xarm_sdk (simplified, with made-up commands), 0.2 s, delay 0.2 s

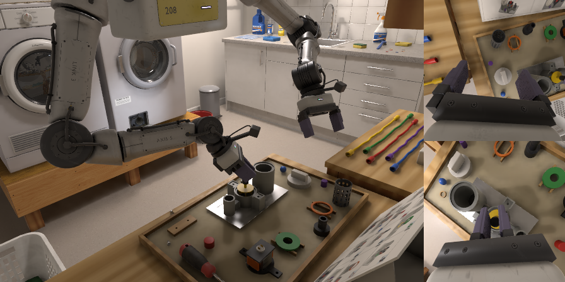R 297 -8 116, 46 45 -77, 70 -71 0, 18. L 388 230 192, 54 -25 -80, -42 -91 0, 94. Base. Camera 761 -579 570, -65 62 -43, 70 71 -4
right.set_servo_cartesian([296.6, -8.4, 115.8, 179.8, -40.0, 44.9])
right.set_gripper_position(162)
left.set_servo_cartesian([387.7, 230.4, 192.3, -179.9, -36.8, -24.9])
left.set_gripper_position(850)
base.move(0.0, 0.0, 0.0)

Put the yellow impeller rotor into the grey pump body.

right.set_servo_cartesian([296.8, -8.8, 106.3, 179.8, -39.9, 44.9])
right.set_gripper_position(120)
left.set_servo_cartesian([387.8, 230.5, 192.4, -179.9, -36.8, -24.9])
base.move(0.0, 0.1, 0.0)
